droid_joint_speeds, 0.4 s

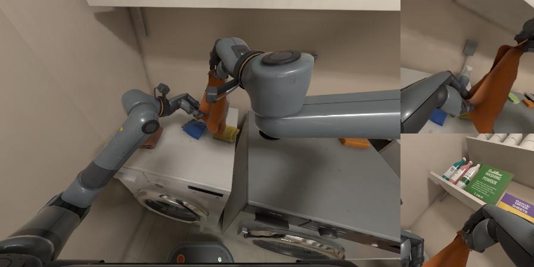R joints -62 133 80 139 23 -59 104, 517 -46 1217, 69 17 -70, 68 15 71, 0, tips 18 45 121, 25 61 125, 6 59 125, -13 53 121. L joints 27 36 -22 129 50 -64 75, 536 -5 1060, -7 -84 -54, -100 7 1, 0, tips 16 -37 125, 24 -52 125, 6 -51 125, -13 -47 121. Torso joints 609. Base. Head 0 46. Camera 131 0 1365, 70 0 -72, 0 -100 0

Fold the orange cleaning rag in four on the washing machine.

[0.00, 0.00, 0.00, 0.00, 0.00, 0.00, 0.00, 1.00, 0.000, 0.000, 0.000, 0.000, 0.000, 0.000, 0.000, 0.000, 0.000, 0.000, 0.000, 0.000, 0.13, 0.12, 0.09, -0.03, 0.19, -0.16, -0.09, 1.00, 0.000, 0.000, 0.000, 0.000, 0.000, 0.000, 0.000, 0.000, 0.000, 0.000, 0.000, 0.000, 0.000, 0.000, 0.000, 0.000, 0.00, 0.00]
